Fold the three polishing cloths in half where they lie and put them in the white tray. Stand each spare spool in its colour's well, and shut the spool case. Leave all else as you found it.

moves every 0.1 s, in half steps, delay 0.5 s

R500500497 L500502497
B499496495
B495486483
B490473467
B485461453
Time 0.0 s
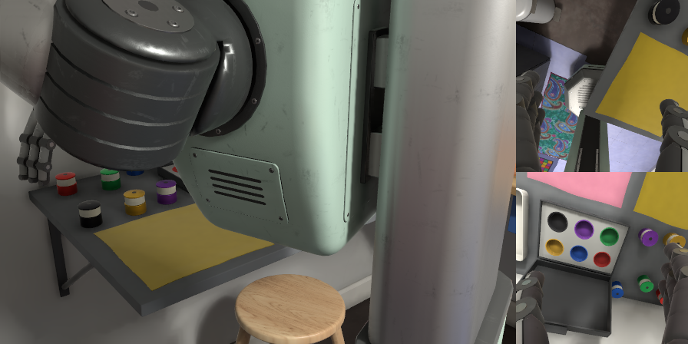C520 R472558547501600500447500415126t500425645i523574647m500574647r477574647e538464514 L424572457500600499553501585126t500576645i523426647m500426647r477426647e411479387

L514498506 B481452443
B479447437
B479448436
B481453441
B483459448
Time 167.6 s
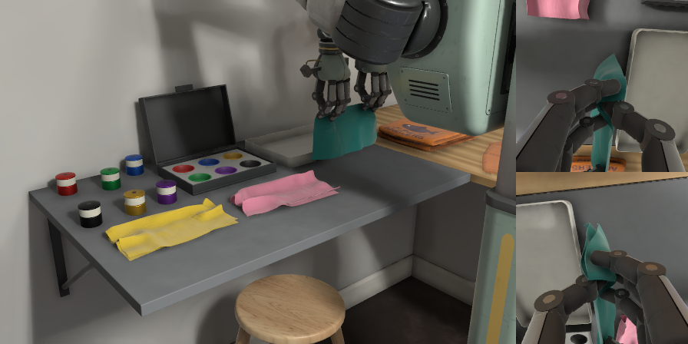C520 R572586595500600500560500420000t500499641i523498642m500514648r477501643e642486607 L542585572500600500440500580000t500509643i523509641m500492648r477503644e498484520

R475508535e460504499 L474510533
R474510539 L472508537
R472510540 L471508539
R474512539 L471512539
R472516540 L472516540
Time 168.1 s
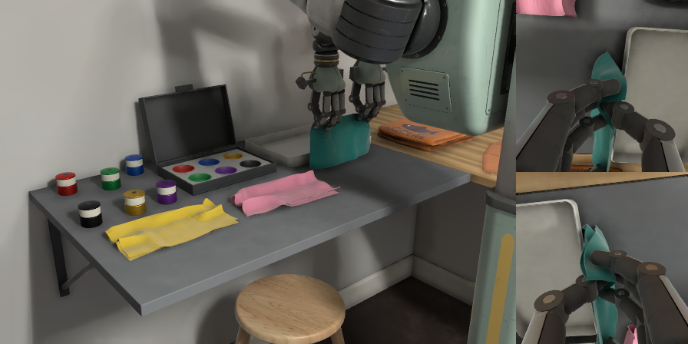C520 R569593599500600500560500420000t500499641i523498642m500514648r477501643e638490609 L539592576500600500440500580000t500509643i523509641m500492648r477503644e498489522

R472520540 L471522539
R474524539 L472524537
R474526539 L474526536
R476530536 L475528535
R475532535 L474532533
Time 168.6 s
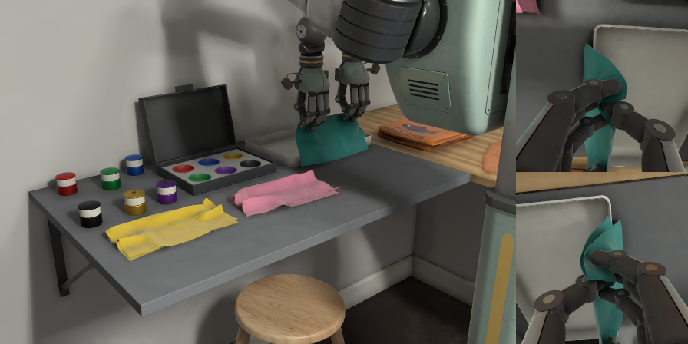C520 R562595609500600499560500420000t500499641i523498642m500514648r477501643e631491609 L532594586500600500440500580000t500509643i523509641m500492648r477503644e500492525

R478532532 L477532531
R479530531 L478530529500498500500
R482528528 L481530524
R485526522 L484528518
R488524517e461540493 L487524512
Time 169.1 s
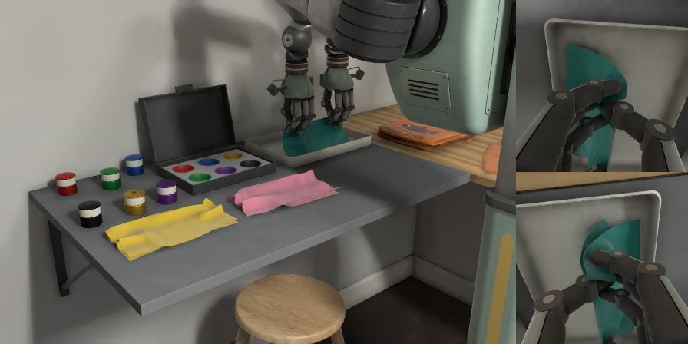C520 R553602621500600499560500420000t500499641i523498642m500514648r477501643e621496609 L523601598500600500440500580000t500509643i523509641m500492648r477503644e505498530

R493520513e463536493 L490520507e531548515
R498514510e466528491 L493514504e529546513
R500508506 L497510497
hold
L503502492
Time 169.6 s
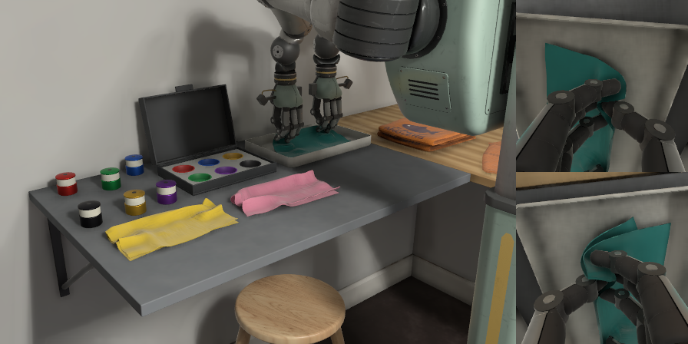C520 R546610630500600499560500420000t500499641i523498642m500514648r477501643e613503608 L517609607500600500440500580000t500509643i523509641m500492648r477503644e511507535

hold
hold
R504502499506500503500t500511494i500502501m500482493r500498499 L500502494504500504500t500484491i500498501m500515493r500505497
R504502499511500506500t500498500i500510503m500492496r500507502 L500502494508500509500t500495497i500487504m500504497r500493501
R506500497514500509500t500484503i500518504m500503498r500516503 L502502496511500509500t500509501i500474505m500492498r500482502
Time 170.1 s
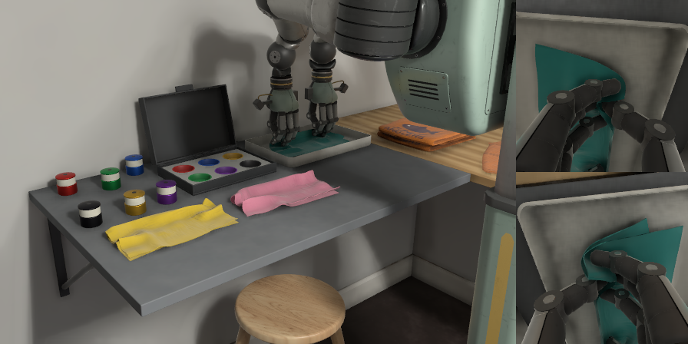C520 R544613632500600500560500420000t500499641i523498642m500514648r477501643e610506608 L515612609500600500440500580000t500509643i523509641m500492648r477503644e513512536

R504500499514500512500t500479504i500521504m500507498r500518503 L501500499515500510500t500514502i500478504m500488499
R501500499514500512500t500478504m500509499r500514502 L500498500515500510500t500516502i500483502m500487499r500482501
R500498500514500512500t500488502m500506500 L498498504515498510500t500510501i500489501m500492500
R498498504512500510500t500495500r500503500 L497498506512498510500t500504501r500493501
R497496506511500509500t500499500 L497496506511500509500t500501500
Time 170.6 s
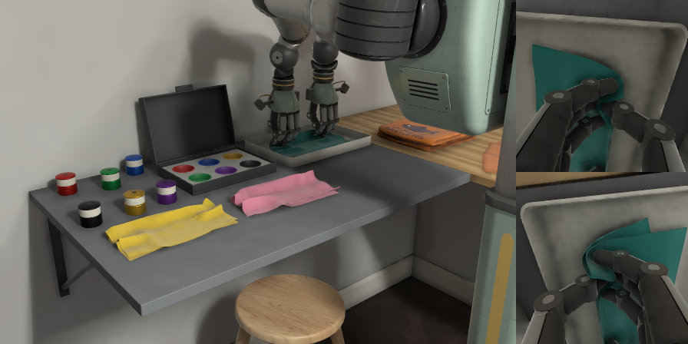C520 R545613632497600505560506420000t500497641i523503644m500514648r477505644e612506608 L514612609496600504440494580000t500509643i523503643m500491647r477499645e511511535

R497494506510500507500 L494494508510500507500
R496492507508500506500 L494492508508500506500m500500501
R497490506507500504500 L494488508507500504500
R498486504t500501500 L494486506504500504500
R499482501501500501500 L499482501
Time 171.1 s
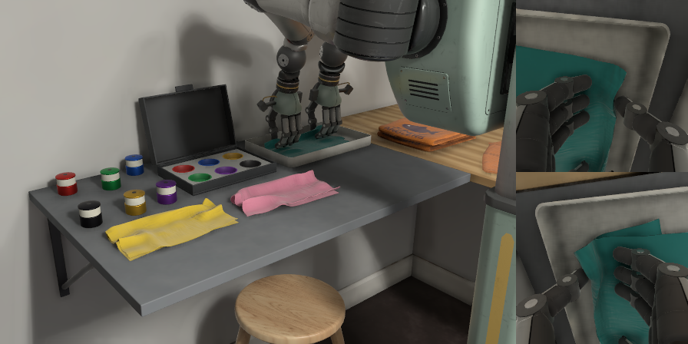C520 R544612634487598517559522422027t500477645i523521647m500521646r477521646e620505610 L513611611487598517441478578027t500523645i523479647m500479646r477479647e506508532

R500478500 L501480499
R506478494 L504478493
R510480490 L509478486
R516484485 L513482482
R516490482 L516490482
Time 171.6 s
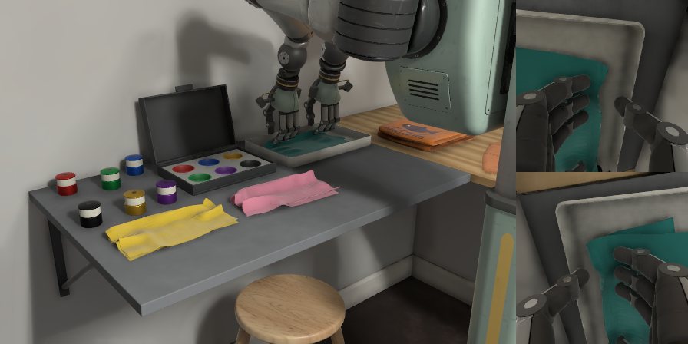C520 R542610636483596523558529424027t500477645i523521647m500521646r477521646e622504611 L511609614483596523442471576027t500523645i523479647m500478647r477478647e505506532

R512496486 L512496486
hold
hold
hold
hold
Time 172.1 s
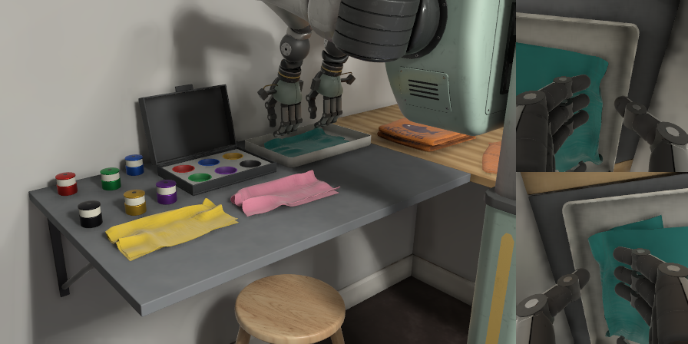C520 R543604634482596523558529424026t500477645i523521647m500521646r477521646e624501611 L512603612482596523442471576027t500523645i523479647m500478647r477478647e504502530

hold
hold
L504502499
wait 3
R510510490503500503500t500503500i500496500m500497500r500497500
R517520483506500506500t500504500i500495500m500496500r500496500
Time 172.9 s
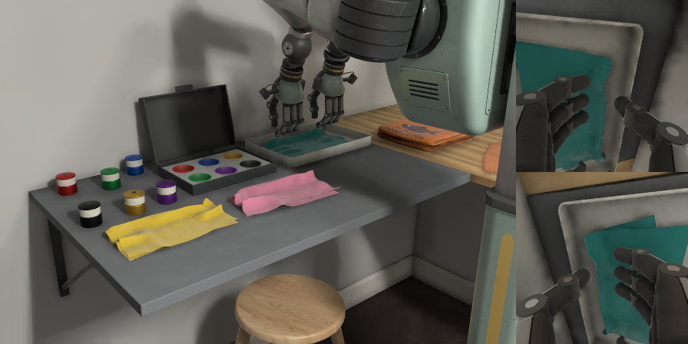C520 R545603633483596523558529424026t500477645i523521647m500521646r477521646e625500611 L513602611482596523442471576027t500523645i523479647m500478647r477478647e503501530

R520526484510500507500t500504500i500495500m500496500r500496500
R516528488511500509500t500504500i500495500m500496500r500496500
R510528493510500507500t500504500m500496500r500496500 L502500496
R507526496508500506500m500499500r500499500
R506524497507500504500t500510497i500495498m500495499r500495499
R503520500t500502500i500499500m500498500r500498500
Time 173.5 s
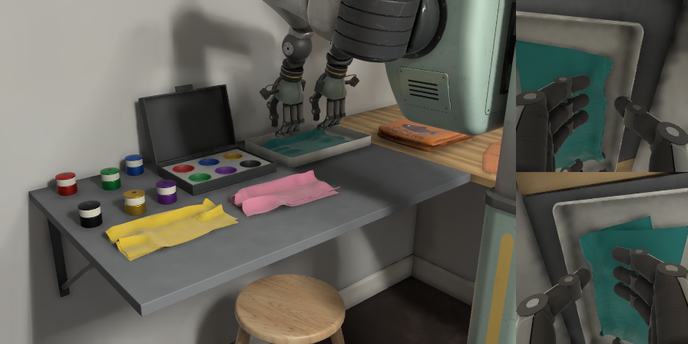C520 R546605631481595525557532424022t500479645i523518647m500519646r477519646e628501611 L514602611482596523442471576027t500523645i523479647m500478647r477478647e503501530

R501514501501500501500t500504498i500497499m500497499r500497499
R500508503t500497502i500502501m500500501r500500501
R497504506e479504498
R496502510
R495504515t500499500
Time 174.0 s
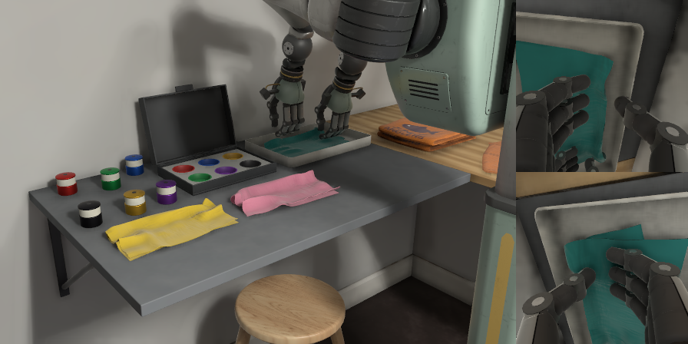C520 R548612630475591533555541427012t500485644i523513646m500515646r477515646e631506612 L514602611482596523442471576027t500523645i523479647m500478647r477478647e503501530

R495504518m500501500
R492504518i500502501r500501500
R492504518
R494504517
R495504515
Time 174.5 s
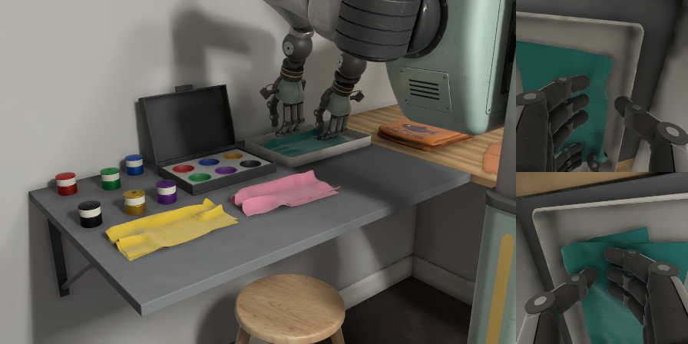C520 R547614631474591534555542428010t500485645i523512646m500513647r477513647e630506612 L514602611482596523442471576027t500523645i523479647m500478647r477478647e503501530

R496502510
R496500507i500503501
R498494504
R501484501
R503474497499500499500i500501500
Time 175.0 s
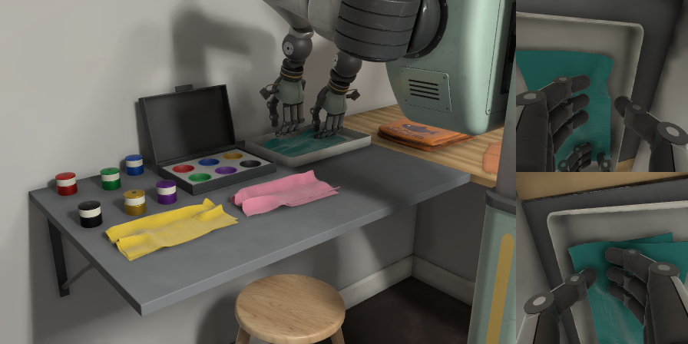C520 R545614636475591534555542428010t500485645i523513646m500513646r477513646e628507612 L514602611482596523442471576027t500523645i523479647m500478647r477478647e503501530

R504466493493502496500i500499499
R506464486490502493500
R509464483490500493500i500499500
R512472478489500491500i500499500
R512478478489500491500
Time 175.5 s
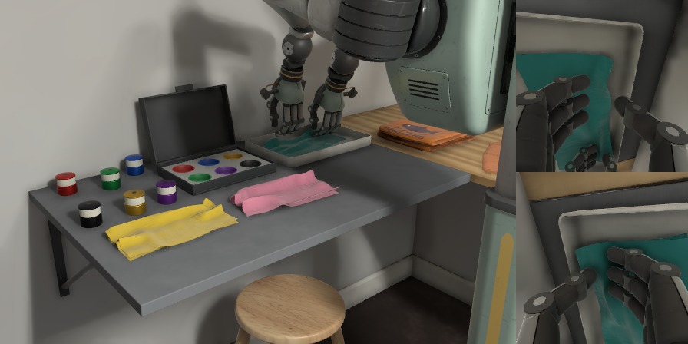C520 R544613638475591534555542428011t500485645i523515647m500513647r477514647e628506612 L514602611482596523442471576027t500523645i523479647m500478647r477478647e503501530

R507488485
hold
hold
hold
R504498490499500499500t500498500i500502500m500502500r500502500 L506498489t500502500i500498500m500499500r500499500
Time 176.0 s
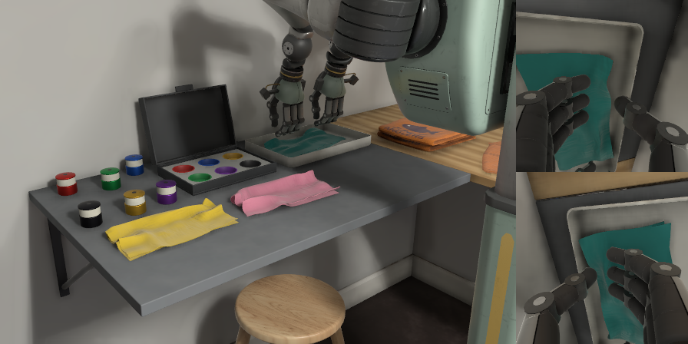C520 R545603635480594526557533424011t500485645i523514647m500513647r477514647e628501611 L514602611482596523442471576027t500523645i523479647m500478647r477478647e503501530

R506496480t500494500i500506500m500506500r500505500 L508494479t500505500i500495500m500495500r500495500
R505492470t500491500i500509500m500509500r500509500e486496497 L505490470499500499500
R505492462497500500500t500489500i500511500m500511500r500511500e486496497 L507490463
R503490453t500491500e479496495 L505490453499500499500
R500490445497500497500 L503490445497500497500
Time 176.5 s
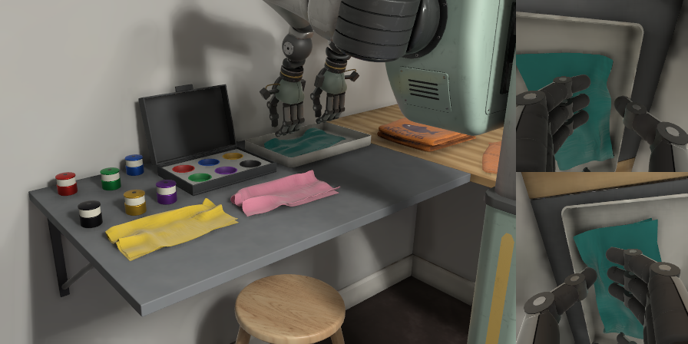C520 R546601633483596524557529424011t500485645i523513647m500514647r477514647e627499611 L514602610482596523442471576027t500523645i523479647m500478647r477478647e503501530

R496490432497500497500 L496488435
R491492423497500497500 L492490425496500498500
R487494416497500497500 L488492418496500498500
R481496408496500498500 L484492410496500498500
R477498400496500498500 L478494405496500498500
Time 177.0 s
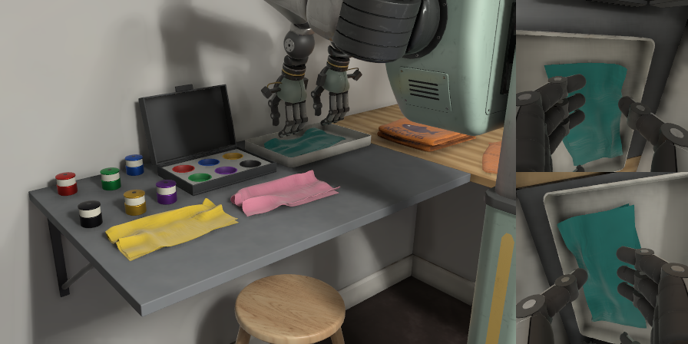C520 R546599623483596522558528423034t500474645i523525647m500525647r477525647e627497610 L515599601483596522442472577036t500528645i523474647m500474647r477473647e498497525

R473498399497500497500e427498476 L476496402496500496500e451492437
R469500397497500497500e420500471 L473502399496500496500
R466502394496500498500e419506467 L469504397496500498500
R467508396494500497500 L467506402496500498500
R467510404 L468508409494500497500
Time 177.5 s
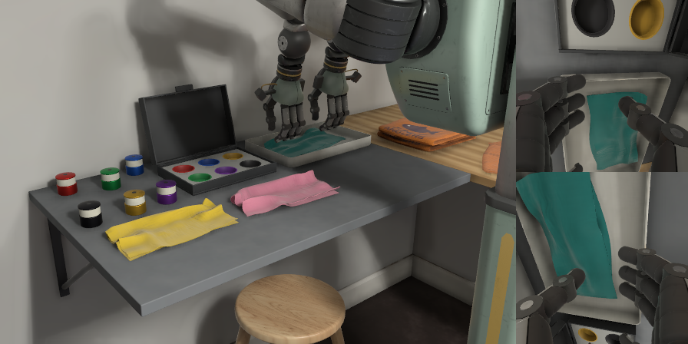C520 R542597601485597519558524422037t500472645i523526647m500526647r477526647e619495608 L511597579485597520442475577037t500528645i523474647m500473647r477473647e485493513

R468512414497500497500 L470510416
R470514419496500498500 L472514421496500498500
R474516429496500498500 L475516433496500498500
R476518440496500498500 L477516444496500498500
R480518453 L480516456496500498500
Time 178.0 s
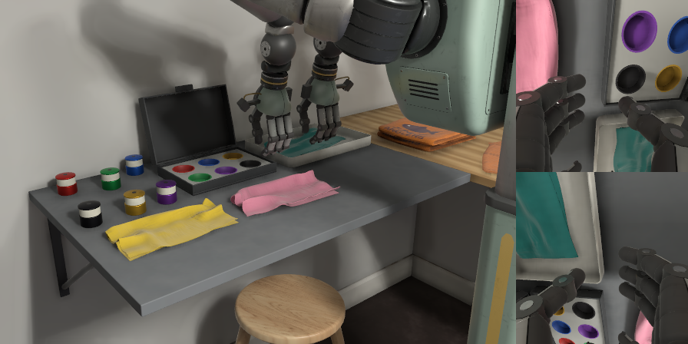C520 R534597575488598516559521422037t500472645i523526647m500526647r477526647e599494600 L503597554488598517441479578037t500528645i523474647m500473647r477473647e471491492

R483518461497500497500 L483518464e485534464
R488518473 L488518473497500500500e488534476
R492516480497500500500e485512487 L492516480
R496514487 L495512489499500499500
R499512493 L497510491
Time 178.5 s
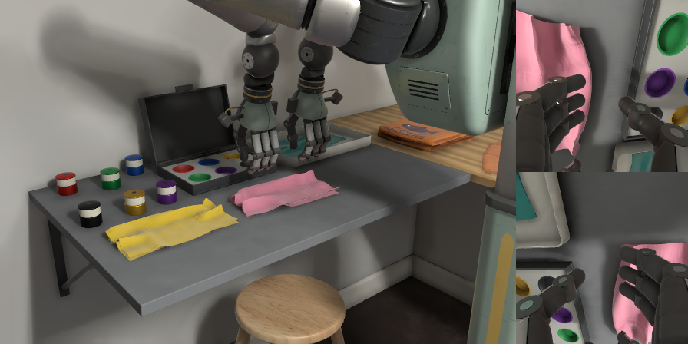C520 R525601553490599513559517421037t500472645i523526647m500526647r477526647e582498589 L494601533490599513441483579037t500528645i523474647m500473647r477473647e464495473

R500508494 L500508494
hold
hold
hold
hold
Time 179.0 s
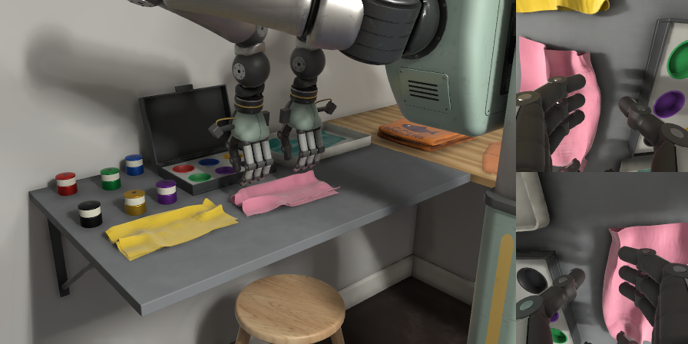C520 R521605548491599512559514421037t500472645i523526647m500526647r477526647e576501584 L491605528492599512441485579037t500528645i523474647m500473647r477473647e461500464

hold
L504498502
hold
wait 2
R503508500 L506508500
R503516500499500499500 L507516502
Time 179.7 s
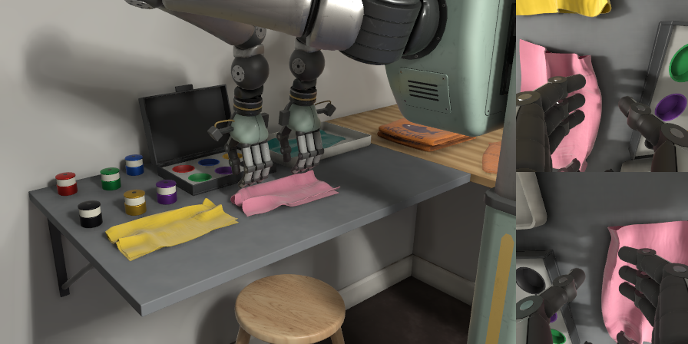C520 R521606547491599511559514421037t500472645i523526647m500526647r477526647e576502584 L491606527492599512441486579037t500528645i523474647m500473647r477473647e461501464

R501522499 L506522500497500500500
R503524500499500499500 L503524500496500498500
R503524500499500499500 L503524500
R504522499496500498500 L504522499497500497500
R504520499496500498500 L503520500
R503516500497500497500 L501516501497500497500
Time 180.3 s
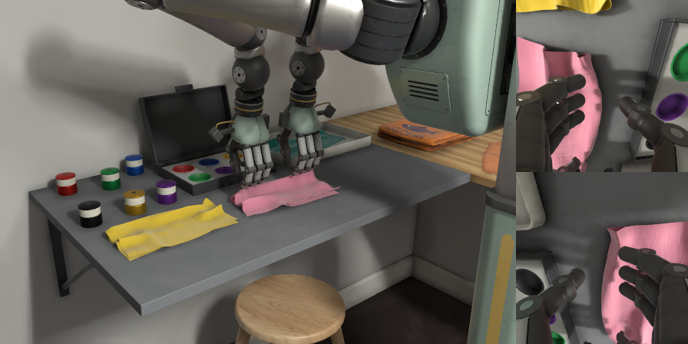C520 R521607547492599511559514421037t500472645i523526647m500526647r477526647e576503584 L491607528492599512441486579037t500528645i523474647m500473647r477473647e461502465

R503512500497500497500 L503512500
R503510500 L503508500497500500500
L504504499497500500500
hold
R503504500500500500500
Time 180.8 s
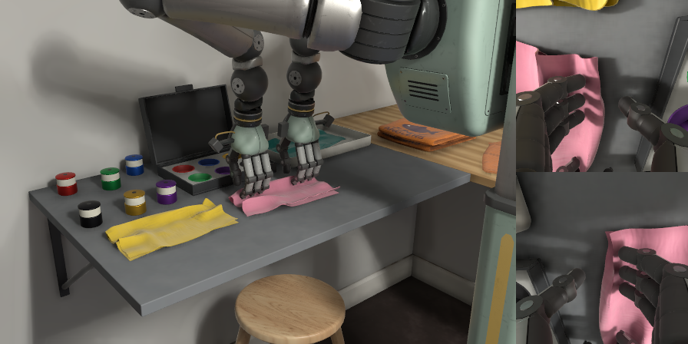C520 R521613547493599508560511420037t500472645i523526647m500526647r477526647e575507584 L491613528494599509441489580037t500528645i523474647m500473647r477473647e460505468

Rr500501500
Li500498500
R504504499500500500500 L503502497m500499499
R506504497499500499500i500501501r500501501 L506504494499500499500r500500499
R507506496497500497500m500501501 L509504492497500497500i500498501
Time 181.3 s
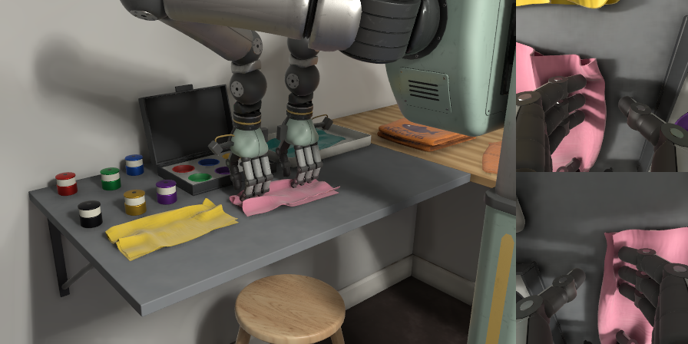C520 R521615547495600507560509420037t500472645i523526646m500526646r477526646e575509584 L491615528495600507441492580036t500528645i523474646m500474647r477474647e461506469

R507506493496500498500i500502501m500502501r500502501 L509502489496498496500r500499500
R509506492494500497500i500503501 L512502486494498497500m500500501
R510506490496500496500i500504501 L513504488494500497500i500496501
R510506490496500496500i500505501m500504501r500504501 L513504488496500496500i500496501
R510506490494500497500 L510504488496500496500
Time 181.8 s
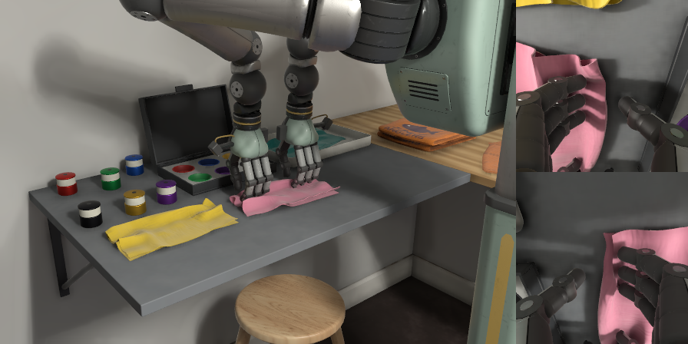C520 R521615547496600506560507420036t500472645i523525646m500526646r477526646e575509584 L491615528495600506441492580036t500528645i523475646m500474646r477474646e460506469

R509506492493500496500i500505501r500505501 L510504490493500496500i500495501
R509508492492500494500i500505501m500504501 L507504493492500494500m500498500
R506508494493500496500m500504501 L506506494493500496500
R506506494496500496500 L504506496496500496500i500495501
R506508494497498497500i500504501 L504504496497500497500
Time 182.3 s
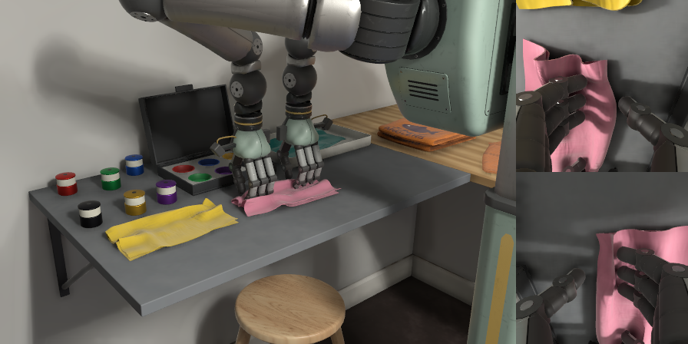C520 R522615546499600501560501420035t500472645i523525646m500525646r477525646e575510585 L494615524499600501440499580036t500528645i523475646m500475646r477474646e460506469

Ri500502501m500502500
Li500498501
Rt500501501m500501500r500500499 Lm500500501
Ri500498500m500498500r500498500 Lt500499500i500501500m500501500r500501500
R506508497t500504501i500494500m500494500r500494500 Lt500495500i500505500m500505500r500504500
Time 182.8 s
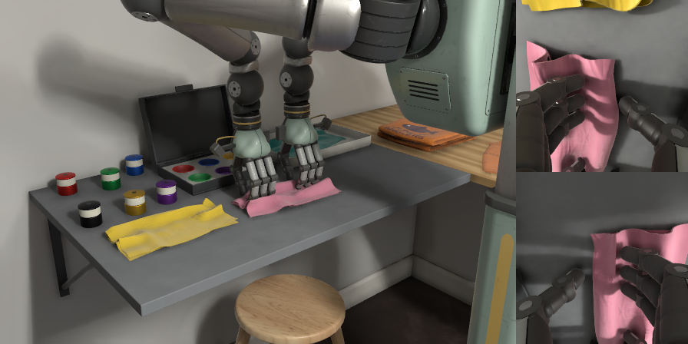C520 R523615545503600496560495420039t500471645i523529647m500528647r477529647e576511586 L495615523503600496440505580037t500528645i523472647m500474646r477474646e461506470

Rt500505500i500494499r500495500 L504506499i500506499m500505500
R504508499i500493500m500494500r500494500 Li500506499m500505500r500504500
Rt500506500i500494500m500494500r500494500 L504506499t500495500i500506500m500505500r500504500
Ri500494500m500494500r500494500 Lt500495500i500505500m500505500r500504500
Ri500494500m500494500r500494500 Lt500495500i500505500m500505500r500504500
Rt500506500i500494500m500493500r500494500 Lt500494500i500505500m500505500r500504500
Ri500494500m500493500r500494500 L504506496i500505500m500505500r500504500
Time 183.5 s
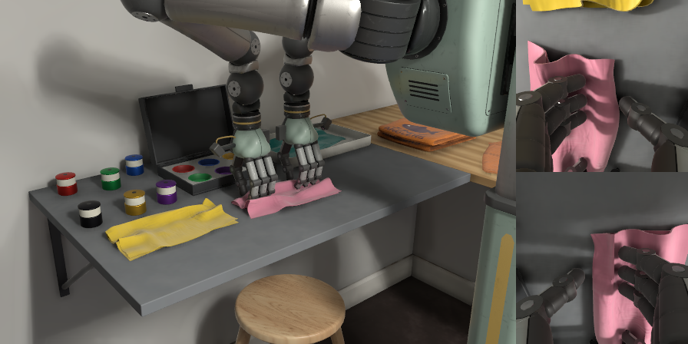C520 R523615545503600496560495420035t500472645i523525647m500525647r477525647e576511586 L495615523503600496440505580034t500528645i523475647m500477647r477476646e461506471

R506508494t500507499i500494499m500493499r500494499 Lt500494499i500505500m500505500r500504500
R506508494t500507499i500493499m500493499r500494499 Lt500493499i500505500m500505500r500504500
Rt500507499i500494499m500494499r500494499 Li500505500m500505500r500504500
Rt500507499i500495500m500495500r500495500 Li500505500m500505500r500504500
Ri500495500m500495500r500496500 L504504496t500494500i500506500m500505500r500504501
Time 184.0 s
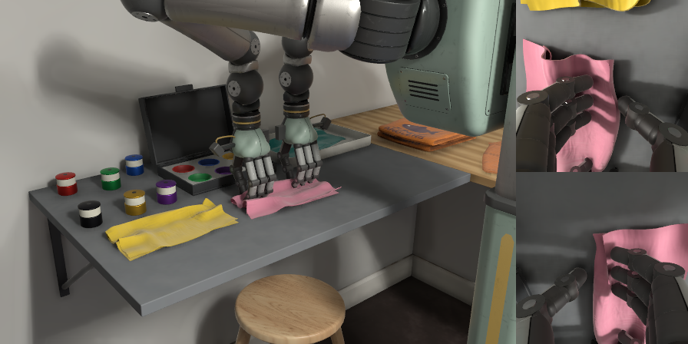C520 R522615545503600496560495420025t500474646i523517647m500517647r477516647e576511586 L494615524503600496440505580025t500526645i523482647m500484647r477482646e461506471

Rt500507499i500495500m500495500r500496500 Lt500494500i500506500m500506500r500504501
Ri500495500m500494500r500495500 Lt500494500i500506500m500506500r500505500
Rt500507499i500495500 Lt500494499i500506499m500506499r500506499
R506506497i500495499r500495500 Lt500494499i500507499r500506499
Rt500506500i500496500 Lt500494500i500501500r500505500
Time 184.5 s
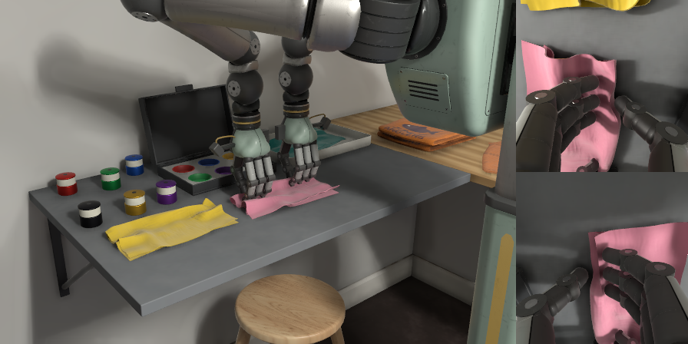C520 R522615545503600496560496420015t500475646i523509646m500507647r477508646e576511586 L494615524503600496440505580014t500523645i523488647m500491647r477488646e461506471

Rt500506500 Li500499500m500503500r500505500
Rt500506499 Lt500493499
Rt500508499 Lt500494498i500504499m500504499r500502499
Lt500485493i500509497m500509496r500506497
Rt500504499i500497499m500498499 Lt500476488i500513495m500514493r500510495
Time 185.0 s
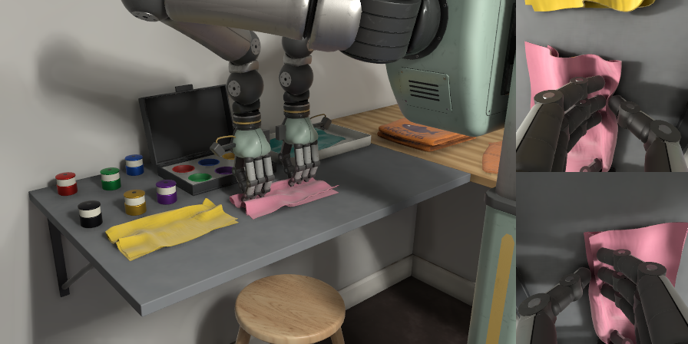C520 R523615545503600496560495420005t500479645i523503647m500502647r477503647e576511585 L495615523504600495440506580002t500516645i523494647m500497647r477495647e461506471

Rt500512495i500493497m500493497r500493497 Lt500474486i500512494m500516492r500511494
R504508499t500521490i500488494m500488494r500488494 Lr500508496
Rt500526486i500486492m500485492r500485492 Li500504498
Rt500525487i500490494r500487493
Ri500495497
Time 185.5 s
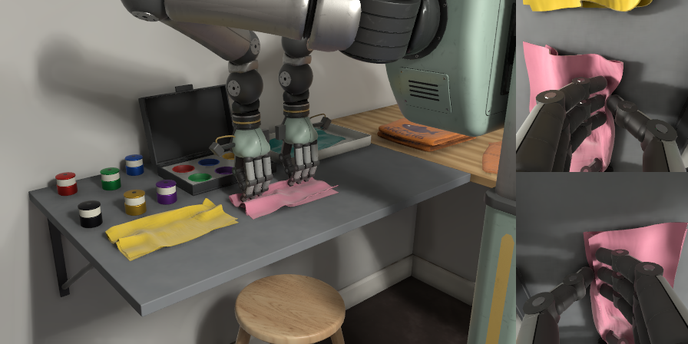C520 R523615545503600495560494420003t500482646i523503648m500502648r477502647e576511586 L494615523504600496440506580000t500514646i523497646m500497648r477500646e461506471

Ri500498499r500489494
hold
R506502500 L503500497
R506498500 L503496497e503494509
R506492497 L504490496
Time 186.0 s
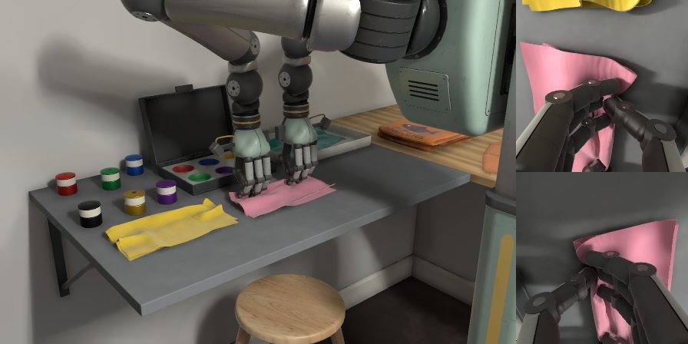C520 R522615545503600495560494420000t500485645i523490641m500502647r477499646e576511586 L494615524504600496440506580000t500512645i523508641m500496648r477505644e461506471

R509484495501502501500 L504482496501500501500
R510476493 L506476494
R509470492503500500500 L507470493501500501500
R509464492504500502500 L507464493503500503500r500506497
R510468490 L506468492
R509482495 L504482496
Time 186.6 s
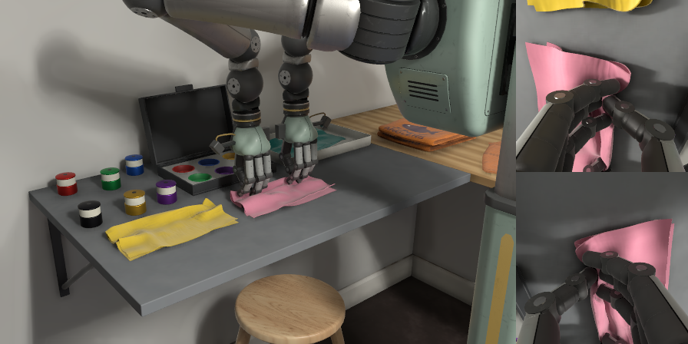C520 R523614544503600495560494420000t500486645i523490641m500503647r477498645e576511586 L495613523504600496440506580000t500510645i523508641m500494648r477506643e461505471

L504494499
hold
L501502499
hold
hold
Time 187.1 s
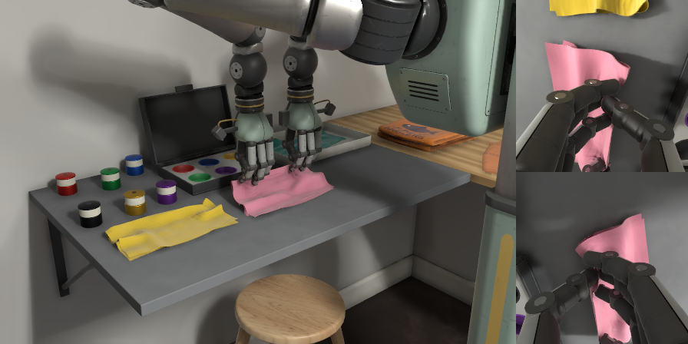C520 R524606543502600497560497420000t500486644i523490641m500503647r477497645e577505586 L496606522503600498440503580000t500510644i523509641m500494648r477506643e461501466

R507486496e499486496 L504486496
R509470492501500501500e502466493 L507470493501500501500
R510458490e504452490 L510458490503500503500
R510452490501500501500e506458492 L510452490
R512450492501500501500e510468499 L510450493501498501500
R512452492501500501500e510472499 L509450495
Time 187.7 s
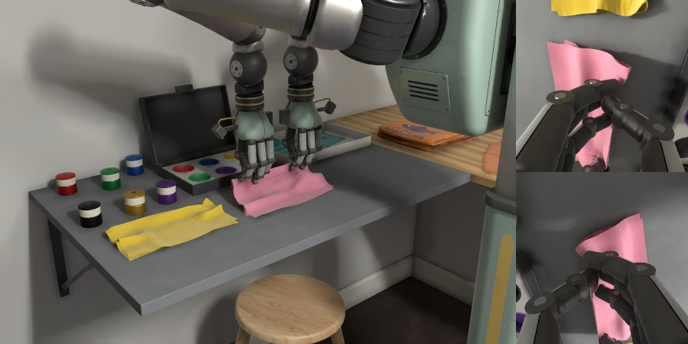C520 R524605542502600497560497420000t500486644i523490641m500503647r477497645e577505586 L496605522503600498440504580000t500510644i523509641m500494648r477506643e461500466

R513450496e511470497 L511450497501500501500
R513452499501500501500e516460496 L513452499
R518458508e521456496 L518458508
R524462516e527464505 L524464516499500501500e516464529
R532472525 L530472526e522454543
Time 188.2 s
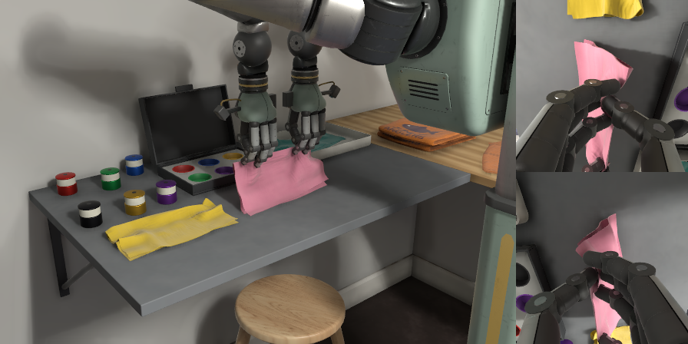C520 R526594540501600499560498420000t500486644i523490641m500503647r477497645e579494584 L498593520501600499440501580000t500509644i523509641m500494648r477506643e462494462

R537480533 L539478535e520464553
R544486544 L544486544e518480566
R550492549 L551492551e521488577
R557498557 L555498558e526490583
R558502558 L559502560e529494583
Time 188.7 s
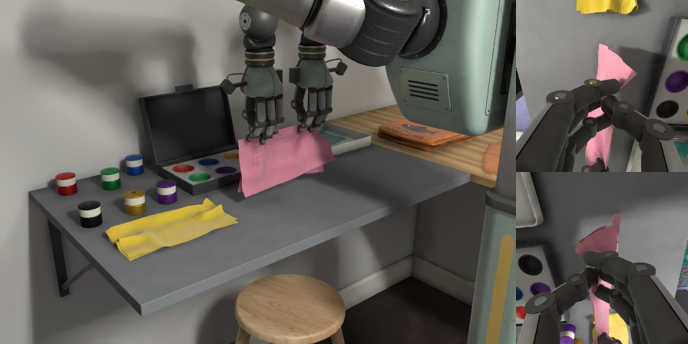C520 R529581542500600500560500420000t500486644i523490641m500503647r477496645e585482584 L501581521500600500440500580000t500509644i523509641m500494648r477506643e465486461

R558500561 L559502562e533498584
R558500561 L559502562e533504581
R559502562 L561502564e538506580
R559502562 L558502564e541506575
R554502559 L555502561e542508568
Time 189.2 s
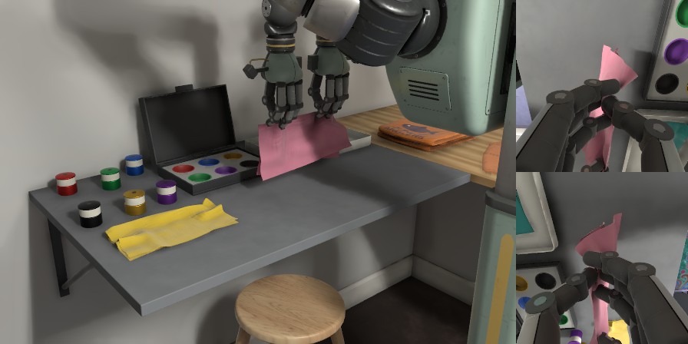C520 R541578554500600500560500420000t500486644i523490641m500503647r477496645e599479593 L512577534500600500440500580000t500509644i523509641m500494648r477507643e472478478

R551500556 L552504558e542508562
R548502554 L550504555
R543504548 L544504552
R537504542 L538506546
R533502538 L532506539
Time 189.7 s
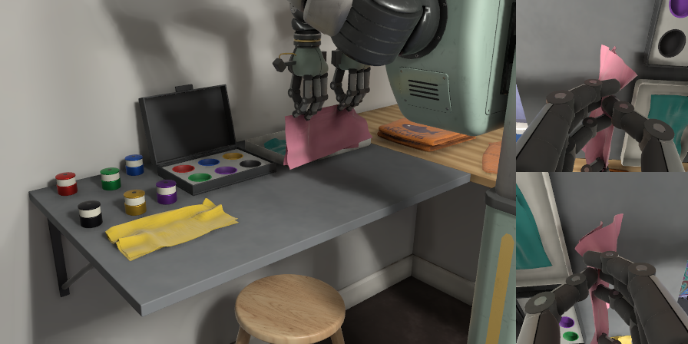C520 R556578571500600500560500420000t500486644i523490641m500503647r477496645e619480602 L527577551500600500440500580000t500509644i523509641m500494648r477507643e483477499

R527504532 L527506532
R522506526 L522506526
R517506517 L518508519
R511504512 L511506512
R507502504 L506504506
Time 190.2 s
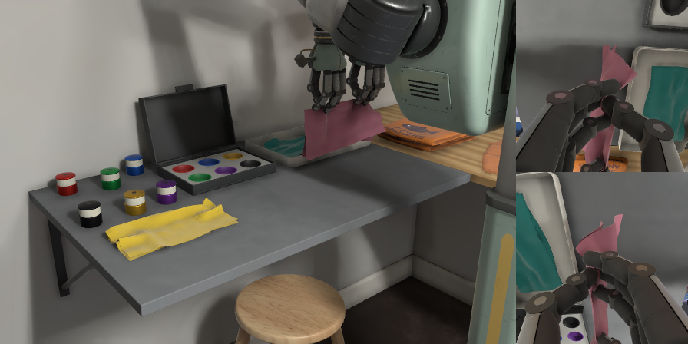C520 R567578585500600500560500420000t500486644i523490641m500503647r477496644e635482606 L539577566500600500440500580000t500509644i523509641m500494648r477507643e494478513

Rr500492496
R504502499
hold
hold
hold
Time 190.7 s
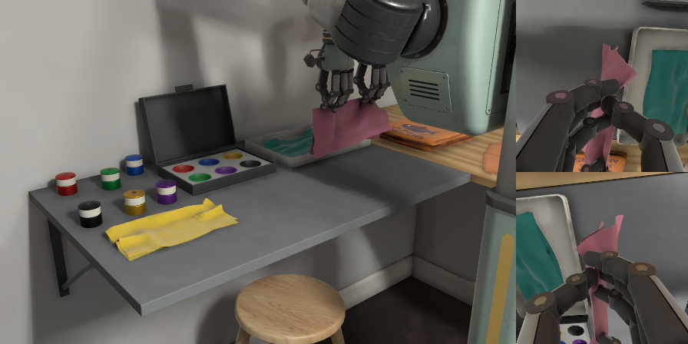C520 R572579592500600500560500420000t500486644i523490641m500504647r477496644e642484607 L544578572500600500440500580000t500509644i523509641m500494648r477507643e500479519

hold
hold
hold
R501508499 L501508499
R499516501 L500518500
